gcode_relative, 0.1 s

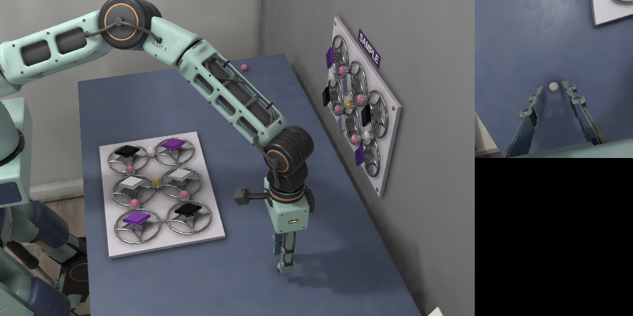R 584 -300 47, 1 0 -100, 0 100 0, 36. Base. Camera 339 -1037 1010, 15 73 -67, 98 -22 -1

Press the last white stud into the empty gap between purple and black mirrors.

G91 G1 X-0.1 Y-0.2 Z-6.4 A0.1 B0.2 C0.0 S35.7
